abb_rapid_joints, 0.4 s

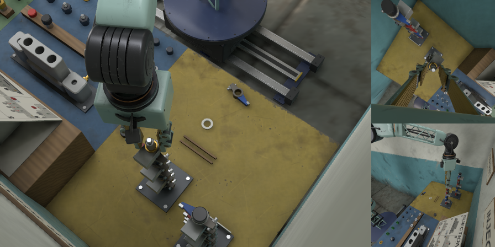R joints -31 60 46 0 74 1, 933 535 314, 0 0 -100, 50 -87 0, 42. Torso joints 230. Camera 1136 862 1223, -28 -29 -91, -62 78 -6
MoveAbsJ [-30.7,60.1,46.3,0.0,73.7,0.6], vmax, fine, tool0;
g_MoveTo 41.9;
Set_torso [230.1];

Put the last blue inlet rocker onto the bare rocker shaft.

MoveAbsJ [-31.7,51.5,66.1,0.0,62.1,-2.0], vmax, fine, tool0;
g_MoveTo 45.9;
